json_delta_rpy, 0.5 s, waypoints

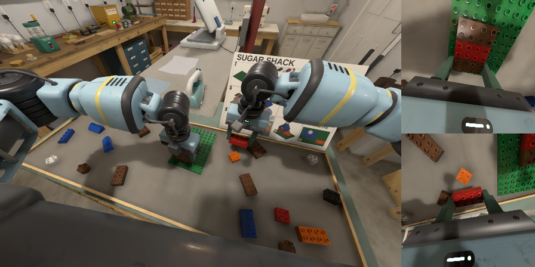R 495 -69 81, 0 0 -100, 21 98 0, 63. L 425 118 30, 1 0 -100, -20 -98 -1, 63. Base. Head 10 49. Camera 185 13 442, 65 11 -75, 17 -99 0

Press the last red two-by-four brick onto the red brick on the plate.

{"right": {"position": {"x": -0.1, "y": 0.9, "z": -0.2}, "grip": 0.48}, "left": {"position": {"x": -0.1, "y": 0.1, "z": 9.0}, "grip": 0.70}, "base": {"forward": -0.1, "left": 0.1, "turn_left": 0.0}}
